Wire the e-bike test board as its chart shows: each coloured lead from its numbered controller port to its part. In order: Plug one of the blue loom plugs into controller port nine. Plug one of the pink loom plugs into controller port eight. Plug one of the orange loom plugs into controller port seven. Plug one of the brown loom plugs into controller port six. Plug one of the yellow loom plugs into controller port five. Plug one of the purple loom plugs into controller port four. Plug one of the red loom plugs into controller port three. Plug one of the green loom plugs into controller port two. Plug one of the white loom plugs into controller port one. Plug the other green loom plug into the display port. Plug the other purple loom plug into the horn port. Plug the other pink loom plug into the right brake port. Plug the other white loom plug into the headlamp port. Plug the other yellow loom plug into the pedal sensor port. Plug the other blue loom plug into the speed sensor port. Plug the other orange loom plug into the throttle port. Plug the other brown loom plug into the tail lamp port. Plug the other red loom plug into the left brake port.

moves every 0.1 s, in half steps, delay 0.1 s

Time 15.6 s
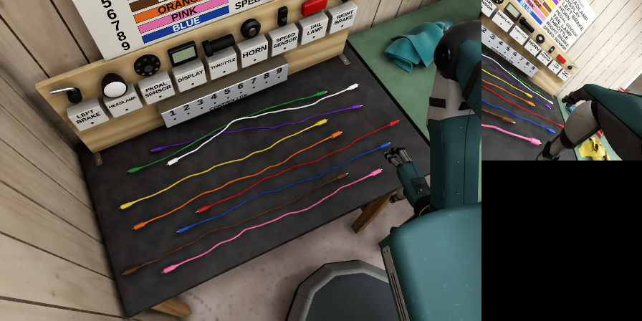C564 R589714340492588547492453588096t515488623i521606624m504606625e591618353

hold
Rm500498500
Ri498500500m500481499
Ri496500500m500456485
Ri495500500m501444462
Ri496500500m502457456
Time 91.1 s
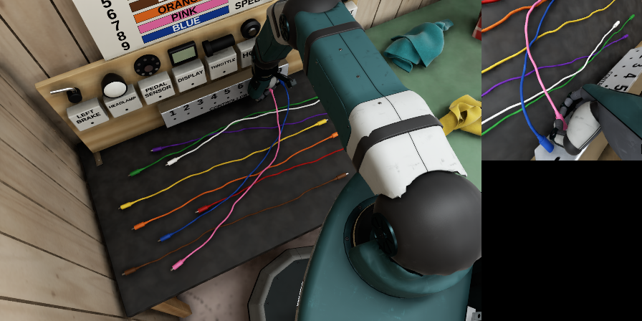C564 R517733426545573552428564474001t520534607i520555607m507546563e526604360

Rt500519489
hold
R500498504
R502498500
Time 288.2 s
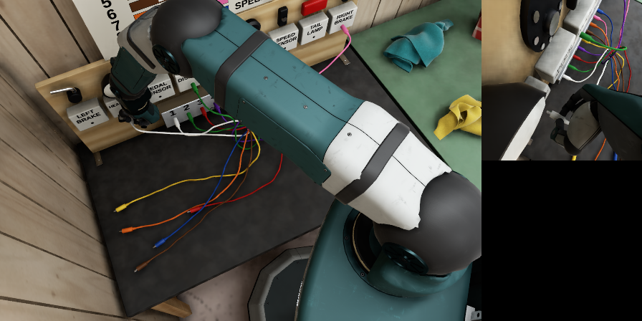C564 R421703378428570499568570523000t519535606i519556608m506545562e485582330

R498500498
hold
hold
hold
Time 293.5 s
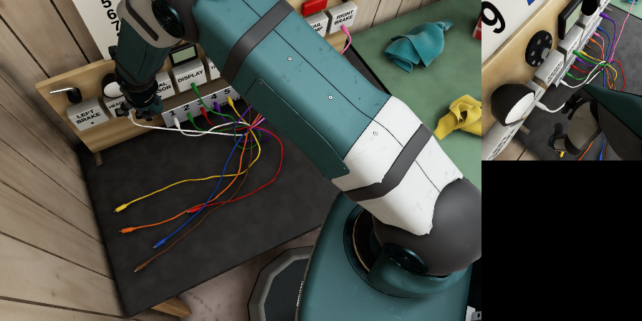C564 R427688372427568494561569538012t517528607i517567607m506543574e490564327

R493506465516464503500
R490508469516464501500
R488510471516464501500
R486510471516464501500
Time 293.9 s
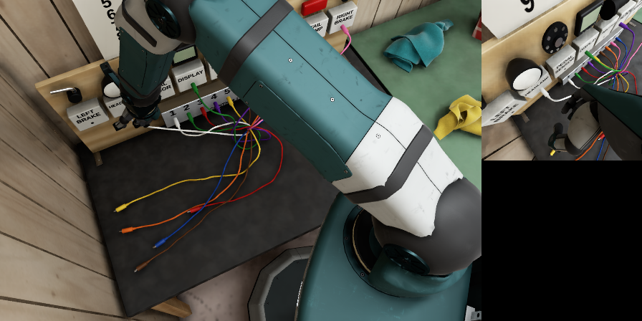C564 R425688365429568482547565559012t517528607i517567607m506543574e489561325

R488512471516466501500
R488512473518466501500
R488516473518466501500
R488518471518466501500
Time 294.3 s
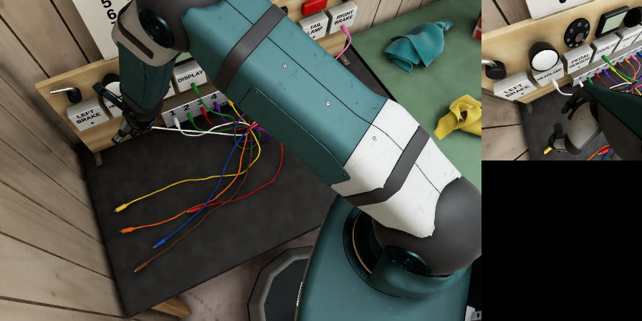C564 R423691359434570473529557577012t517528607i517567607m506543574e487562323

R488522471518466501500
R486526473518466501500
R488532471520468502500
R486534471520468502500
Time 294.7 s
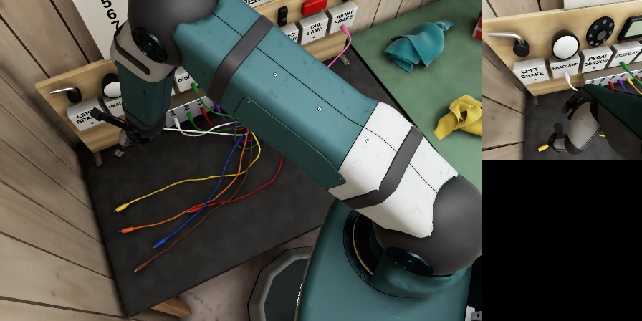C564 R421696353441574468509545589012t517528607i517567607m506543574e485566322

R488536471520468500500
R488536473520468500500
R488538471522468500500
R488540471522468500500
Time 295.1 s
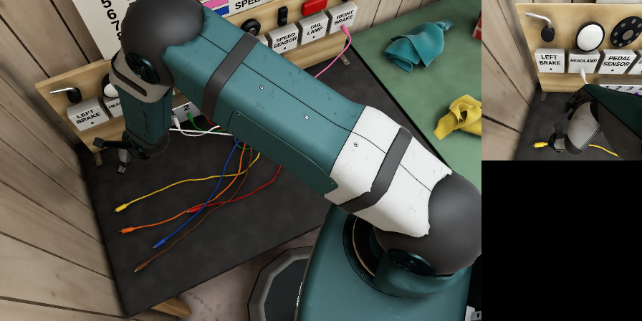C564 R419704347449579466487532594012t517528607i517567607m506543574e481572320

R488542471522468500500
R486546471522468502500
R486552469522470502500
R486560471522470502500
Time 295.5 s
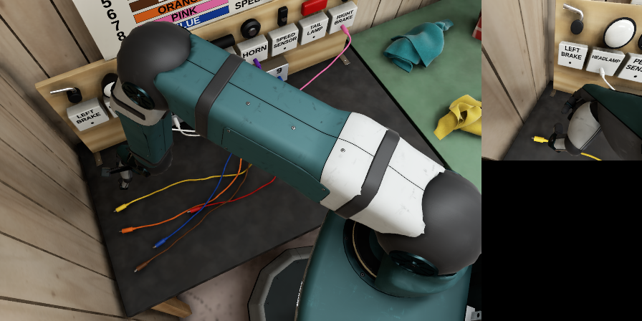C564 R416713341457585469465517592012t517528607i517567607m506543574e477581318

R486570471522470500500
R486582475522472500500
R487588481516480501500
R491584487510488501500
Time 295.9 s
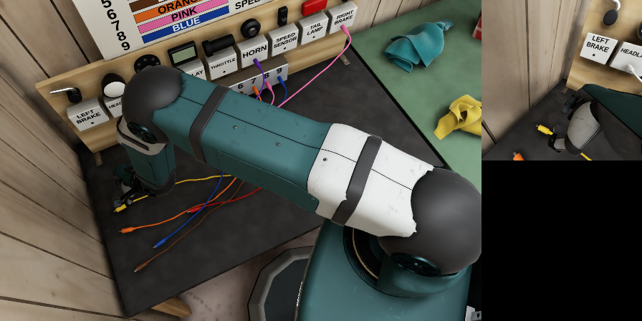C564 R413729336464589474447503585012t517528607i517567607m506543574e474596316

R494562494506494502500
R498538498
R500516502
hold
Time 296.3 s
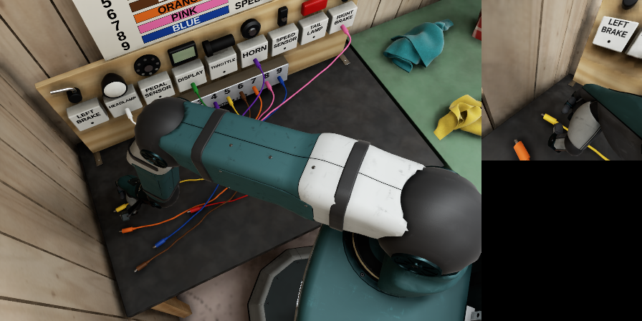C564 R412741334464590476443499582012t517528607i517567607m506543574e474610314

R500500502500500500500
hold
R498502500
R488512501
R478524500498502502500
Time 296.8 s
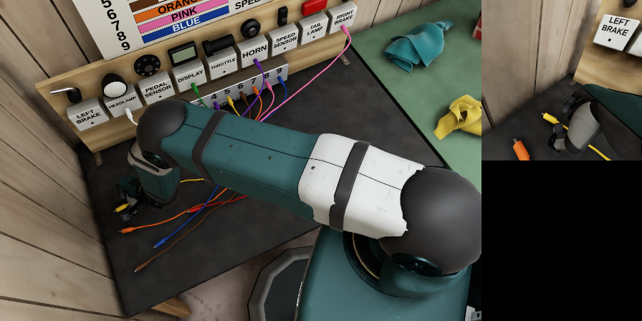C564 R412741335464590476443499582012t517528607i517567607m506543574e474611314

R478530498
R482530499498502502500
R492526501
R498520502500500500500
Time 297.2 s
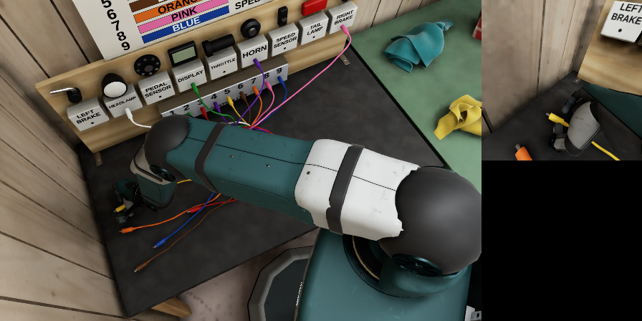C564 R408747334463589474444500583012t517528607i517567607m506543574e475619313

R502512500
hold
Rt500504500i500495500
hold
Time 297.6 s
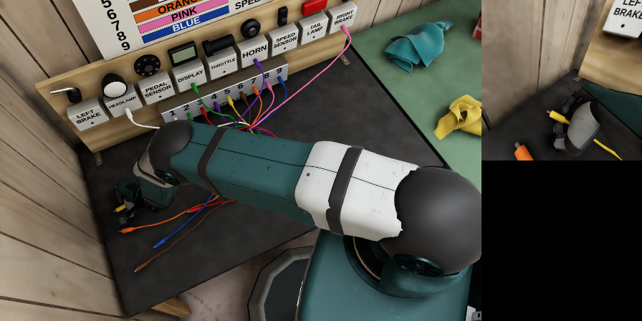C564 R408749335463589474444500583012t518528606i517567607m506543574e475622312

hold
Ri501495500
Rt500502500
Ri501496500
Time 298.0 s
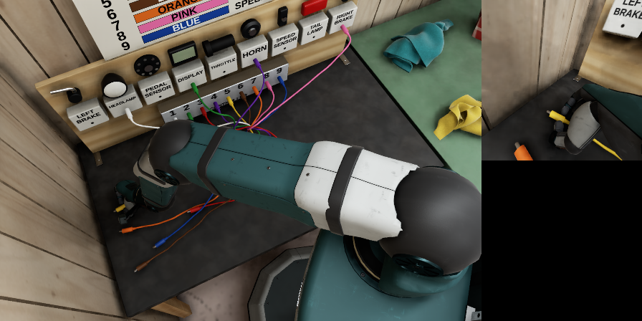C564 R408749335463589475444500583005t518532606i518561607m506543574e475622312

Rt499503500i500496500
Rt499503500i500496500
Rt499499500i499500500
Rt500506497i501494497m500500499
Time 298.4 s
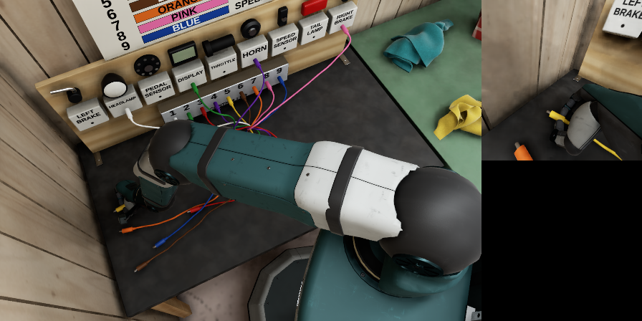C564 R407749335462589475444500583002t518534606i518558608m506543574e475622312

Rt501513493i502488493m500500497
Rt502518490i504484489
Rm500500497
R500500500t502518490i504483489m500500497
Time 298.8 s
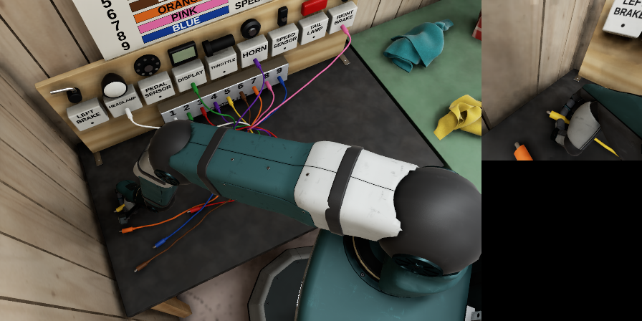C564 R408749335463589475444500583000t518535605i519557607m506543571e475622312

R500496500m500500497
R500488500t502516491i503484490m500500497
R500480500t502512494i503487493m500500497
R500470500t501508496i502491495m500500497
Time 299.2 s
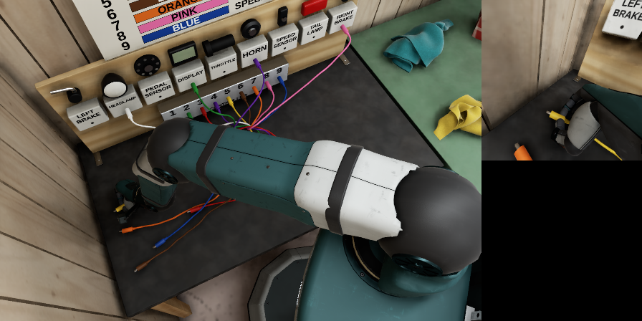C564 R408748335463589475444500583000t518536606i519557607m506543568e475621313

R500466500t501507497i502492496m500500497
R498476500m500500497
Rm500501498
R500500498
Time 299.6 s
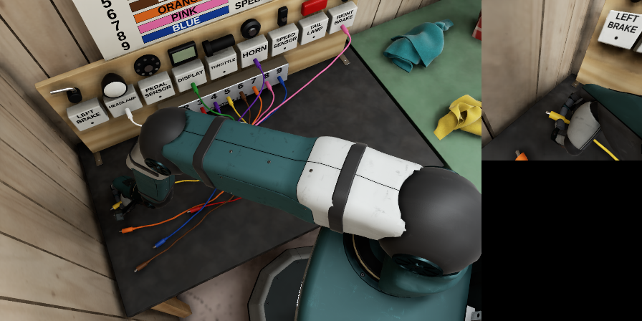C564 R408742335463589475444500583000t518535606i520557608m506543564e474615313

hold
R502494500
R506470506496506500500
R511440515490512499500
